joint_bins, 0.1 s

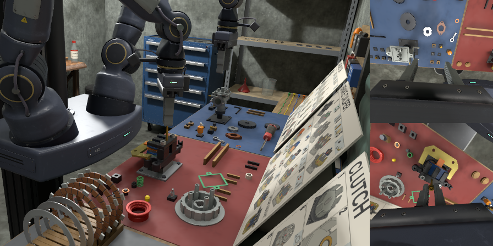R joints -39 27 -7 112 -18 54 -170, 362 -39 143, 1 -1 -100, -57 82 -2, 12. L joints 14 4 5 103 -21 71 -2, 380 332 224, 0 0 -100, 0 -100 0, 60. Torso joints 532. Base. Camera 687 -714 411, -36 87 -34, 91 40 8

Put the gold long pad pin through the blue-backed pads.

130 129 130 128 127 126 129 15 128 128 128 128 128 128 128 139 128 128 128 128
